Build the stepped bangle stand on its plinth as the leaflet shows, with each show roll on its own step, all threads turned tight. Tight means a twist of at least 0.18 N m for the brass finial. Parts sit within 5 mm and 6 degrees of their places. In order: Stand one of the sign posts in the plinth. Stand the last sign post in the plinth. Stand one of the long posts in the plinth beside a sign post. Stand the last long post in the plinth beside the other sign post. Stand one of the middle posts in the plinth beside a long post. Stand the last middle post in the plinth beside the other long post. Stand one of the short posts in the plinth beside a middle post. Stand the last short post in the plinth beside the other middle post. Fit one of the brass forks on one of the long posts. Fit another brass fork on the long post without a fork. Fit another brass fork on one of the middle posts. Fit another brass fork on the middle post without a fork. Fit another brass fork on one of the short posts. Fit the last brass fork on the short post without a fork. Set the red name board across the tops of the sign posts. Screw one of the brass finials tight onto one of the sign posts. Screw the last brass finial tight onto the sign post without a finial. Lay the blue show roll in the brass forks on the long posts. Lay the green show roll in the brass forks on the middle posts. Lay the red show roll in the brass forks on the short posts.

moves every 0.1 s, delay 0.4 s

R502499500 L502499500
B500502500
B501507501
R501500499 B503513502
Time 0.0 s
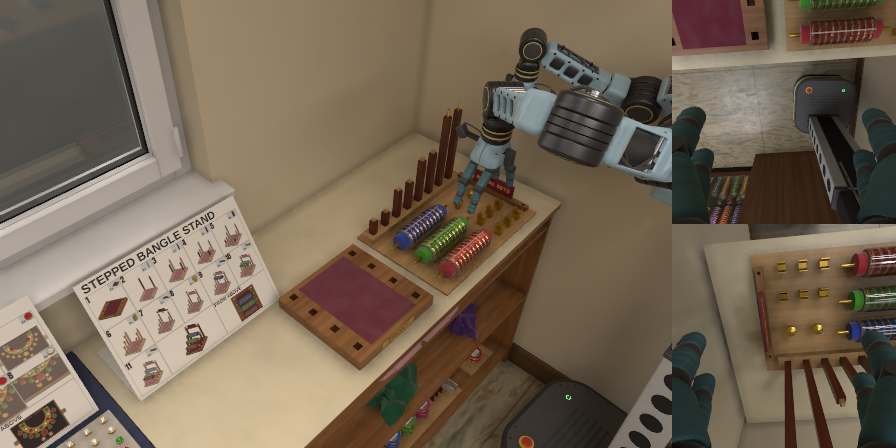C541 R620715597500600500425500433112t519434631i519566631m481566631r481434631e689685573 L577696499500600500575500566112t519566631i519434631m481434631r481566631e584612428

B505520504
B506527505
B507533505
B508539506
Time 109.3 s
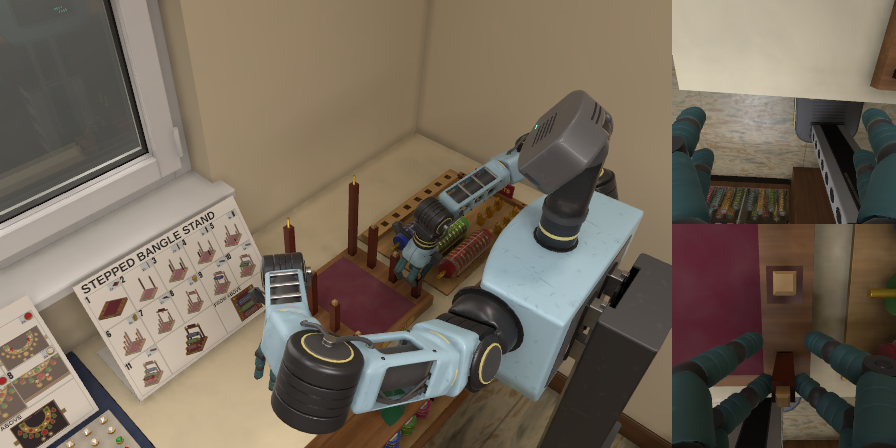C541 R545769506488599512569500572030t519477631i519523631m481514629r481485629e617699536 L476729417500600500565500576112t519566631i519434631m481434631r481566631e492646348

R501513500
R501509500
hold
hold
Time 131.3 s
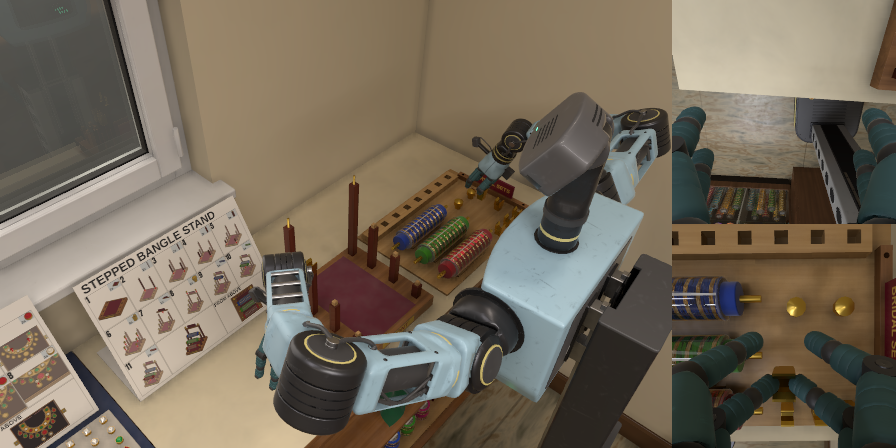C541 R597757582474593526570500572030t519477631i519523631m481512628r481488628e666676522 L477729418500600500565500576112t519566631i519434631m481434631r481566631e493646348

R445476466e470512519
R445477466e466510520
R445477467
R446476467
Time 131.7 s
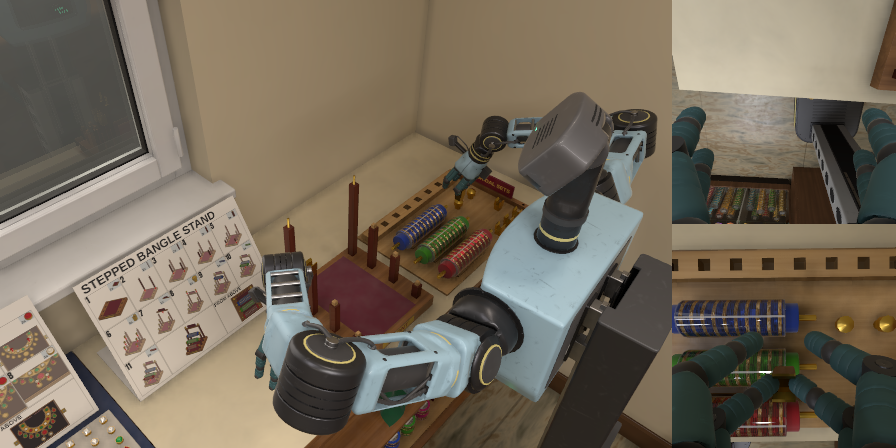C541 R578749571474593526570500572030t519477631i519523631m481512628r481488628e661679526 L476729418500600500565500576112t519566631i519434631m481434631r481566631e493646348

R446476466
R446477465
R446479464
R447481463
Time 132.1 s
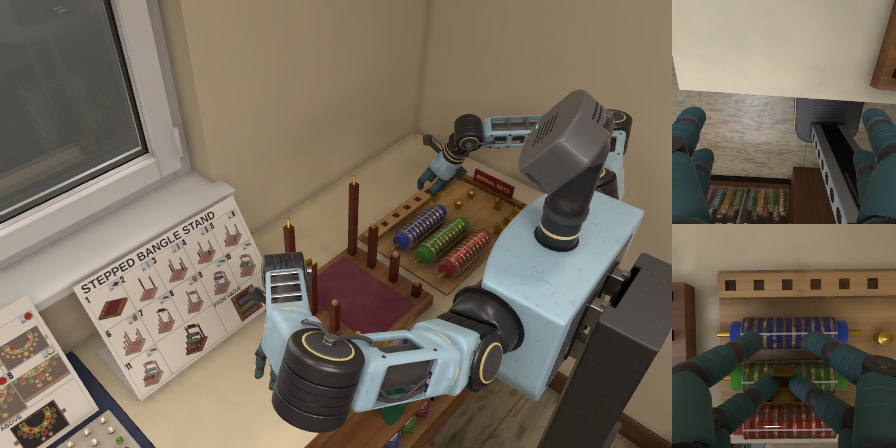C541 R559742561474593526570500572030t519477631i519523631m481512628r481488628e651683532 L476729418500600500565500576112t519566631i519434631m481434631r481566631e492645348

R451488461
R456494460
R464501462
R471504467
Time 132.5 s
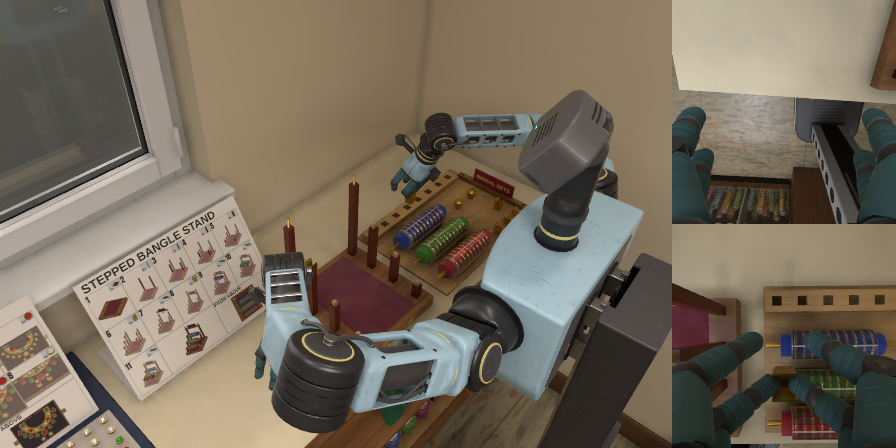C541 R541735550474593526570500572030t519477631i519523631m481512628r481488628e634686538 L476729418500600500565500576112t519566631i519434631m481434631r481566631e492645348

R478505475
R485505482
R492503489
hold
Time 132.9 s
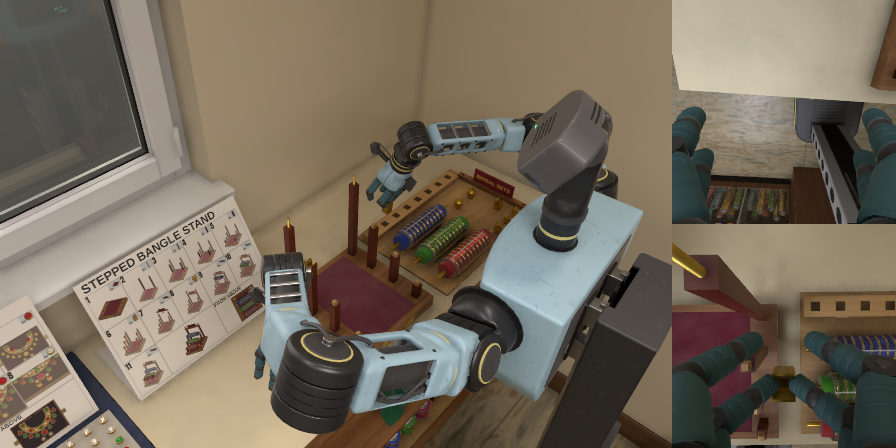C541 R526733537474593526570500572030t519477631i519523631m481512628r481488628e616689539 L476729418500600500565500576112t519566631i519434631m481434631r481566631e492645348

R500500498
hold
hold
hold
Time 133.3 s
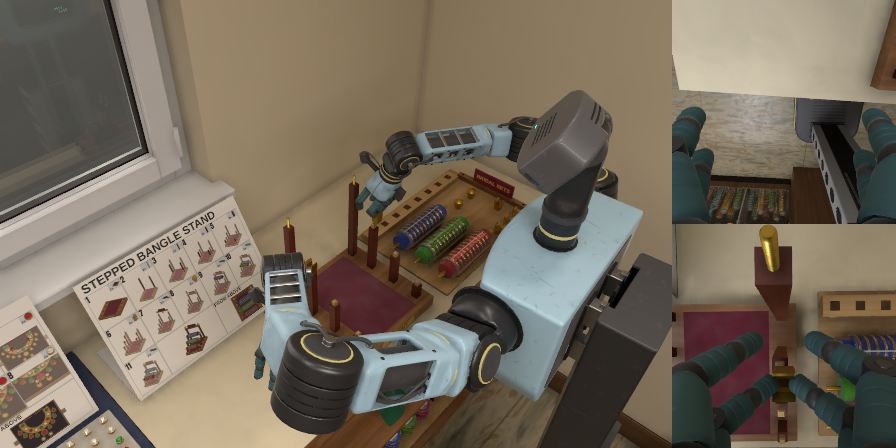C541 R520735531474593526570500572030t519477631i519523631m481512628r481488628e609690538 L476729417500600500565500576112t519566631i519434631m481434631r481566631e492646348

hold
R502500501
hold
hold
R502499500
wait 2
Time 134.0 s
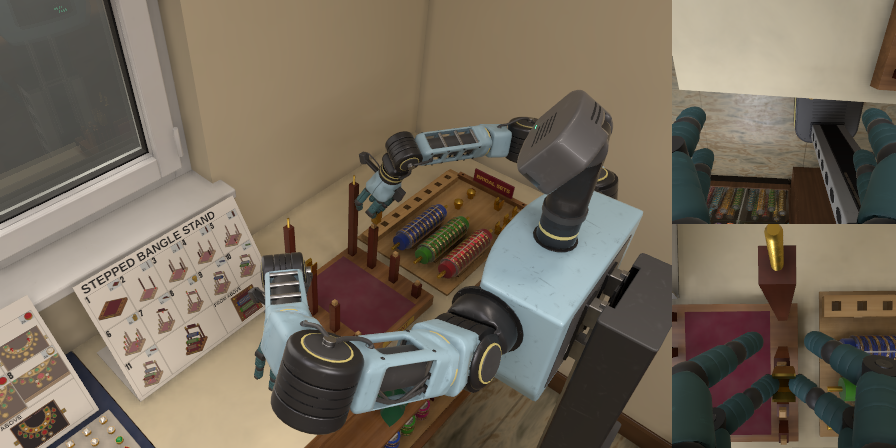C541 R520735531473593526570500572030t519477631i519523631m481512628r481488628e608690537 L476729417500600500565500576112t519566631i519434631m481434631r481566631e492646348

hold
R498501499
R496503499
R496504499
R498504500
R500505500
R501506500
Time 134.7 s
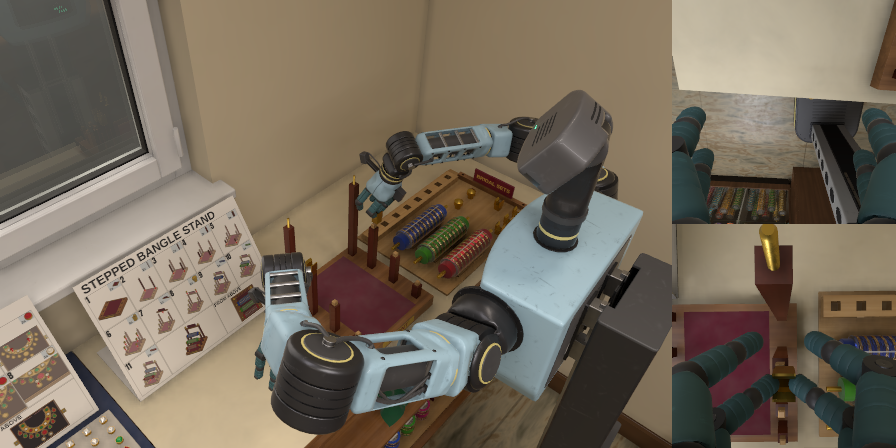C541 R520735532473593526570500572030t519477631i519523631m481512628r481488628e608690537 L476729417500600500565500576112t519566631i519434631m481434631r481566631e492646348

R502509500
R502510499
hold
R501503499
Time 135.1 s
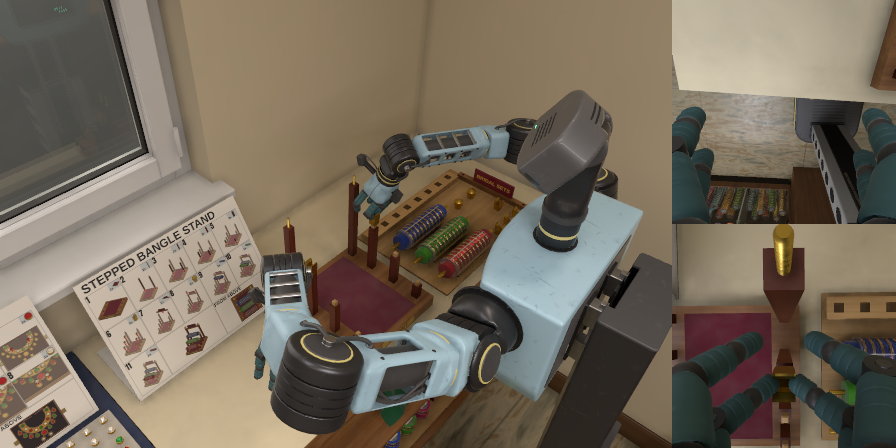C541 R519737532473593526570500572030t519477631i519523631m481512628r481488628e607691537 L476729417500600500565500576112t519566631i519434631m481434631r481566631e492646348

hold
hold
Rm500505499r500495499
hold
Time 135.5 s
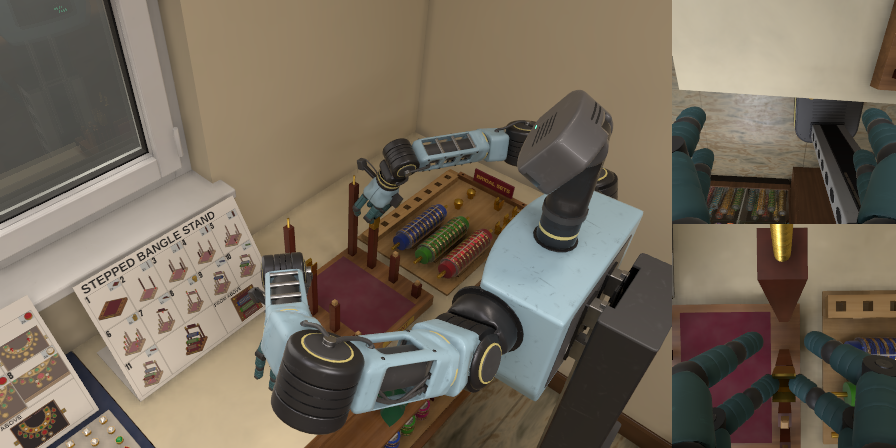C541 R519740531473593526570500572030t519477631i519523631m481512628r481488628e607692537 L476729417500600500565500576112t519566631i519434631m481434631r481566631e492646348

hold
R501500500m500505498r500495498
Rm500508501r500491501
Rm500507503r500493503
Rm500502502r500498502
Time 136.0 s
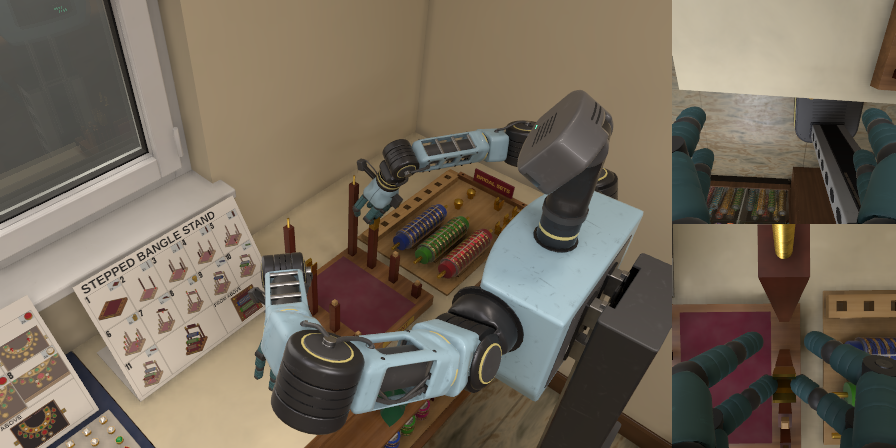C541 R519740531473593526570500572030t519477631i519523631m481514627r481486627e607692537 L476729417500600500565500576112t519566631i519434631m481434631r481566631e492646348

Rm500500502r500501502
Rm500500502r500500502
hold
hold
